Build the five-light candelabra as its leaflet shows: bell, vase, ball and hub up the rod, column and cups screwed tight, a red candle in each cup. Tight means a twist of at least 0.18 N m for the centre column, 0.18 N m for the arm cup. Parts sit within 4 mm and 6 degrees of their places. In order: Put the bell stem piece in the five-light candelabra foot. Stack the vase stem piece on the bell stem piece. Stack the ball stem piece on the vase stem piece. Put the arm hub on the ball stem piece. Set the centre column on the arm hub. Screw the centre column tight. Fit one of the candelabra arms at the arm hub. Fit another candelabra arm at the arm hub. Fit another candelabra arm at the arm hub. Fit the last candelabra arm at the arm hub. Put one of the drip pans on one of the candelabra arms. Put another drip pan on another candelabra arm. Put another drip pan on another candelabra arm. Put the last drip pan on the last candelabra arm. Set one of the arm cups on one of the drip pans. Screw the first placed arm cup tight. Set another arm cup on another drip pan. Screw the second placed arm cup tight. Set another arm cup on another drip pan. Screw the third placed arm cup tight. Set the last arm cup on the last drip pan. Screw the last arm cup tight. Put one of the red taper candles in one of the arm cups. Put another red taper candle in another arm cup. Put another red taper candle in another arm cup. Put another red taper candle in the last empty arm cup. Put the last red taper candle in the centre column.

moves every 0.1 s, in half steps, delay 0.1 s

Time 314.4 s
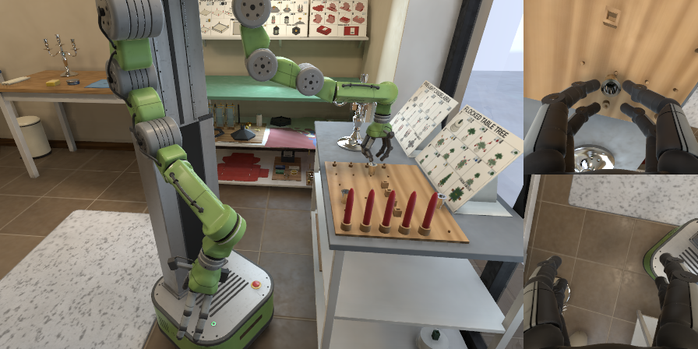C530 R458670374463592487485508599126t518426647i518574647m482574647r482426647e434582435 L615645533500600499401500484028t518522647i518478647m482478647r482522647e540565523

L498512500
L498532502502500500500t500497500i500502500m500502500r500497500
L496546502t500494500i500505500m500505500r500494500
L496548500i500505500m500505500
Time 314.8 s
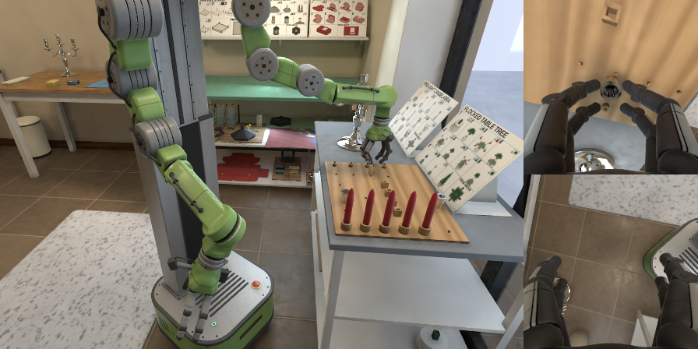C530 R458670374463592487485508599126t518426647i518574647m482574647r482426647e434582435 L615649534500600500401500484026t518521647i518479647m482478647r482521647e541566523

L496534500t500494500i500506500m500505500r500494500
L498512500t500494500i500506500m500505500r500494500
Lt500494500i500506500m500505500r500494500
Lt500494500i500506500m500505500r500494500
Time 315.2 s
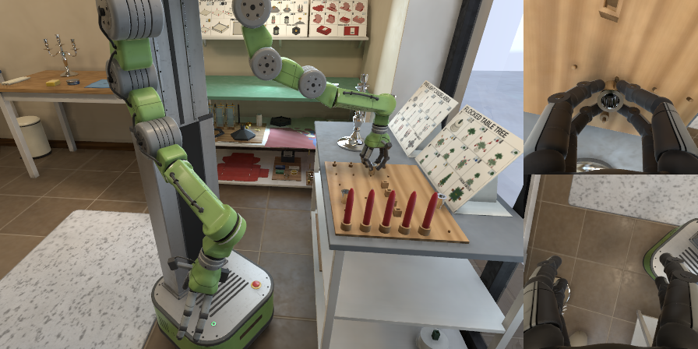C530 R458670374462592487485508599126t518426647i518574647m482574647r482426647e434582435 L615655534500600500401500484013t518513647i518485647m482484647r482514647e542568524

Lt500499499i500506499m500501499r500499499
Lt500500499i500507499m500500499
Li500508499
hold
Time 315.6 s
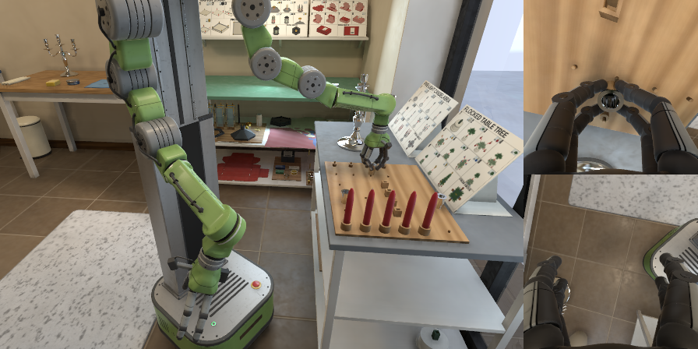C530 R458670374462592487485508599126t518426647i518574647m482574647r482426647e434582435 L615655534500600500401500484009t518513647i518488648m482485647r482514647e542568523

Lt500498499i500504498m500502500r500497499
Lt500492497i500511494m500509497r500489496
L498496500t500487494i500518490m500516493r500481492
L498476500500496500500t500486494i500521489m500519491r500478490
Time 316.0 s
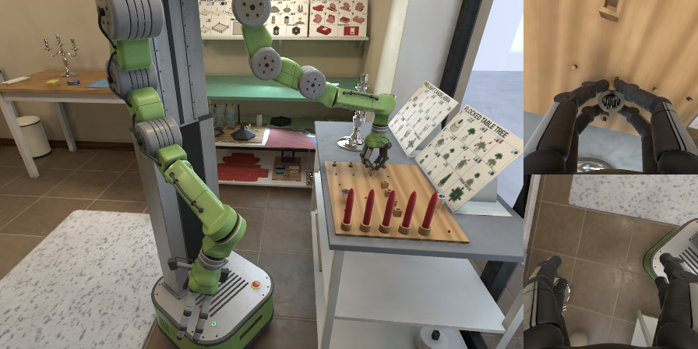C530 R458670374462592487485508599126t518426647i518574647m482574647r482426647e434582435 L615655534500600500401500484005t519511646i518491647m482487646r482513647e542568523

L498450502500490500500m500517492
L495424508500470500500t499490496i500518492m500514494r500482492
L491406513500448500500t499489495i500519491m500516493r500481491
L489398521500434500500
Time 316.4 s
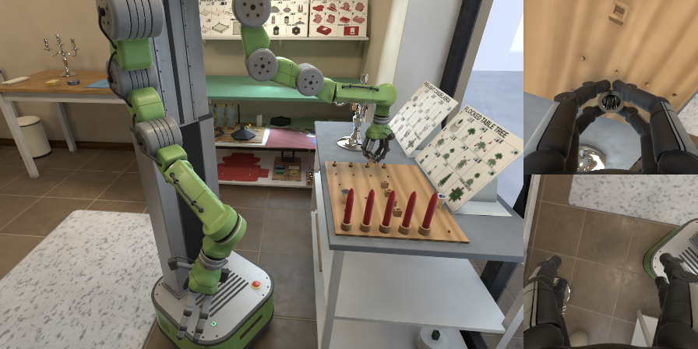C530 R458670374462592487485508599126t518426647i518574647m482574647r482426647e434582435 L614644535500600500405500470001t519509646i518492646m482489645r482512646e540566523

L486398527500430500500
L484400535500428502500
L483404543498428502500
L483406549498430502500
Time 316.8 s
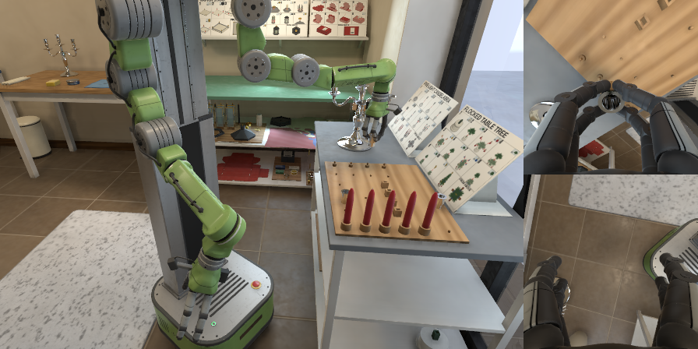C530 R458670374462592487485508599126t518426647i518574647m482574647r482426647e434582435 L612623541501600501431501428001t519509646i518492646m482489645r482512646e536558525

L481410553500430502500
L480410557500428502500
L480414561500428502500e502458524
L482418567500430502500e506468528
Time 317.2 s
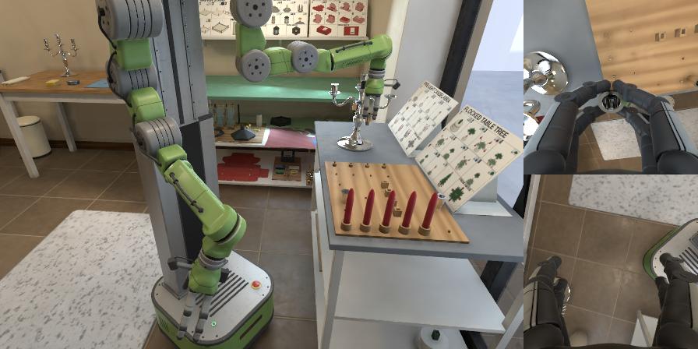C530 R458670374462592487485508599126t518426647i518574647m482574647r482426647e434582435 L608605552500600500475500403001t519509646i518492646m482489645r482512646e534548529

L481424573500430502500e510474533
L483434581500430500500e512474537
L484444587500430500500e513474541
L487456579500440500500e515474539
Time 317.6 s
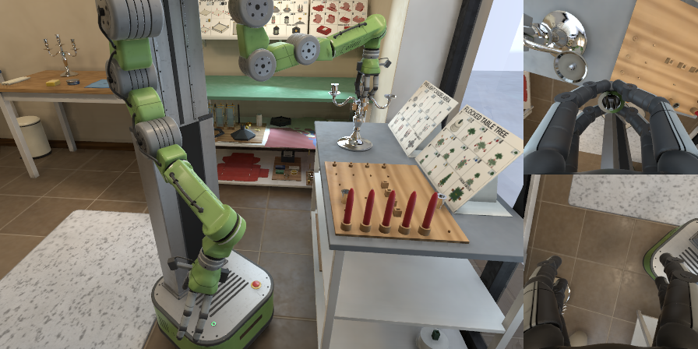C530 R458670374463592487485508599126t518426647i518574647m482574647r482426647e434582435 L605591568500600500525500403001t519509646i518492646m482489645r482512646e535542535

L490468565500452500500
L493482540502470500500t499490496i501516493m501513495r501482492
L495492516t499493497i501512495m501509497r501486494
Li501513494m501510496r501486494
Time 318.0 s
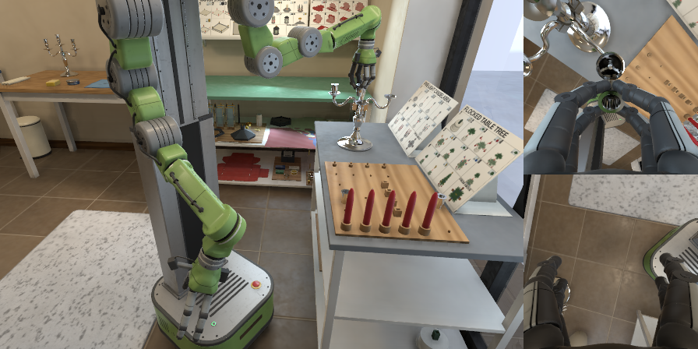C530 R458670374462592487485508599126t518426647i518574647m482574647r482426647e434582435 L604586579500600500553500415001t519509646i518492646m482489645r482512646e538537542

Li501514494m501511496r501486494
L498498500i501514494r501486494
L510504507502500500500i501514494r501486494
L525512516506500500500
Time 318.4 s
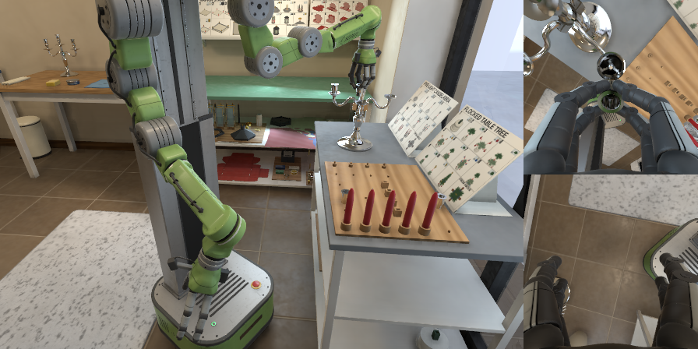C530 R458670374463592487485508599126t518426647i518574647m482574647r482426647e434582435 L604586579500600501552501415002t519509646i518491647m482488646r482512646e538537542

L529520516506500500500i501515493m501512494r501485493
L521524511506500500500t499491496i501517492m501514494r501483492
L510518505t499490495i501519491m501516493r501481491
Lt499489495m501516493r501480491
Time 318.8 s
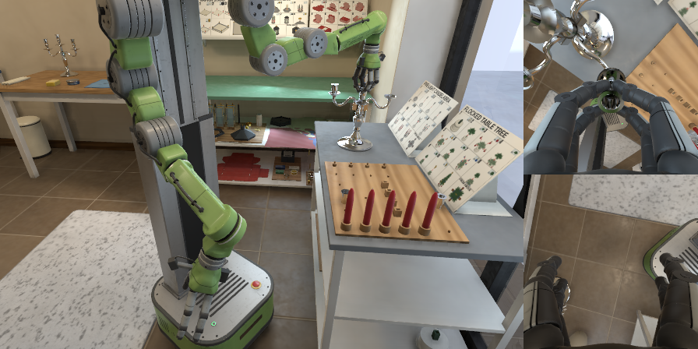C530 R458670374462592487485508599126t518426647i518574647m482574647r482426647e434582435 L610590583498600504553504415002t519509646i518492647m482489645r482512646e543538544

L496498500t499493496i501515493m501511495r501485493
Lt499493497i501513494m501510496r501486494
Li501513494m501510496r501486494
Li501513494m501510496r501486494
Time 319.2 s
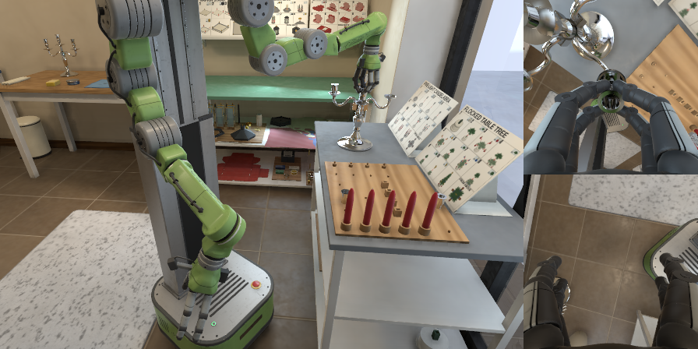C530 R458670374463592487485508599126t518426647i518574647m482574647r482426647e434582435 L609591583499600505553505415002t519510646i518492646m482489645r482512646e543539544

L500498500
hold
L498498500
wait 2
L496502500
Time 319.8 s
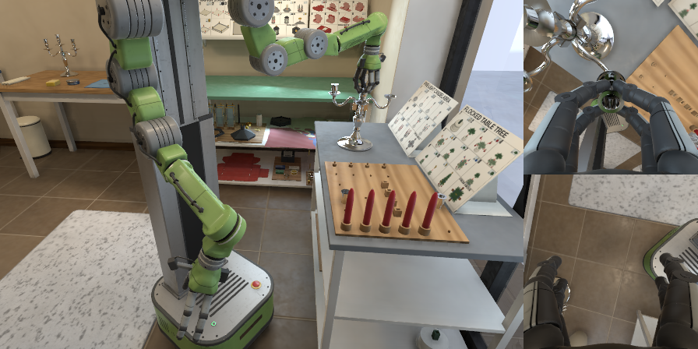C530 R458670374462592487485508599126t518426647i518574647m482574647r482426647e434582435 L610591583499600505553505415002t519510646i518492647m482489645r482512646e543539544

L496506500
L496514502
L496516502i501513494m501511496r501486494
L496512500
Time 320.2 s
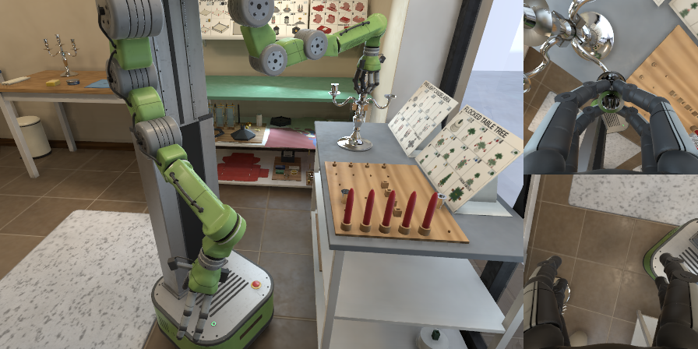C530 R458670374462592487485508599126t518426647i518574647m482574647r482426647e434582435 L610593583499600505553504415002t519510646i518492647m482489645r482512646e543540544

Li501514493m501512495r501485493
Lt499491496i501516493m501514494r501483492
Lt499493497i501513494m501511495r501486494
L496498500500504500500i501513494m501511495r501486494
L496498500500522500500i501513495m501511496r501486494
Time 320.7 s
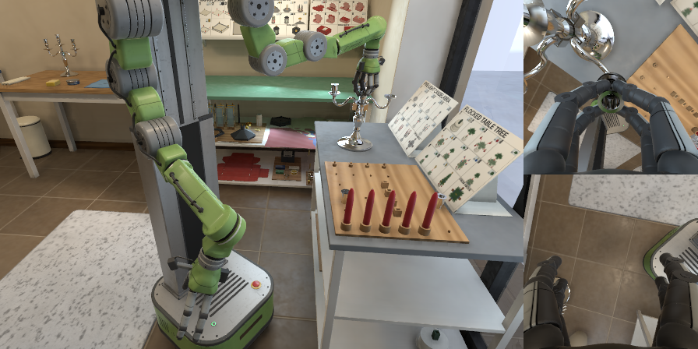C530 R458670374462592487485508599126t518426647i518574647m482574647r482426647e434582435 L610594583499600505553504415002t519509646i518492646m482489645r482512646e543541544

L496498500500546502500i501513495m501511496r501486494
L498498500500576504500i501513495m501511496r501486494
Re500498500 L498498500498600506500i501514494m501511495r501486494e506520502
L498500500498612506500i501515493m501512494r501485493
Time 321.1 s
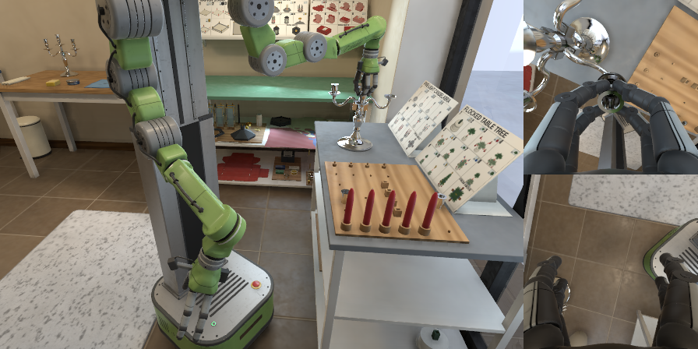C530 R458670374463592487485508599126t518426647i518574647m482574647r482426647e434582435 L610594583499600505524505403002t519509646i518491647m482488646r482512646e543542544

L498500500500614504500t499491496i501517492m501514494r501483492
L496498500500614504500t499490495i501518491m501515493r501481491
L496500500500614506500t499489495i501519491m501516493r501480490
L496498500500614506500i501519491m501516493r501480490
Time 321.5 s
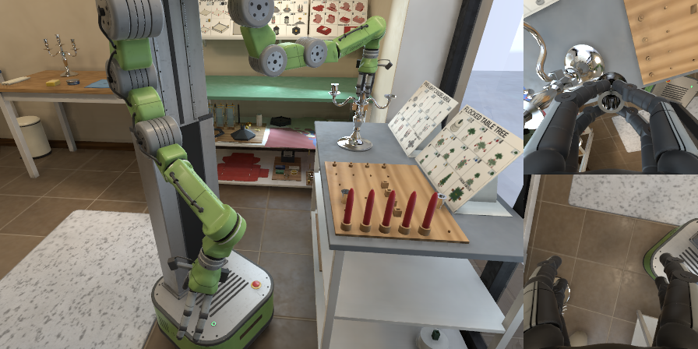C530 R458670374463592487485508599126t518426647i518574647m482574647r482426647e434582435 L610594583499600505446504416002t519509646i518492646m482489645r482512646e543547544

Re500498500 L496498500500612506500i501518491m501516493r501480491e508522505
L498500500498614506500i501517492m501516493r501480491
L498498500500614506500i501517492m501516493r501480491
L496498500500612506500i502517492m501516493r501480491
